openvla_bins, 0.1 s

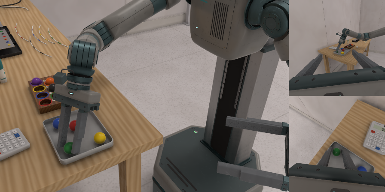R -212 139 811, -19 97 15, -85 -24 47, 42. L 180 102 625, -94 -14 31, 33 -60 73, 128. Camera 608, 1 -82 -57

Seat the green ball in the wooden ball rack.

128 128 128 127 128 128 59 128 128 128 128 128 128 255
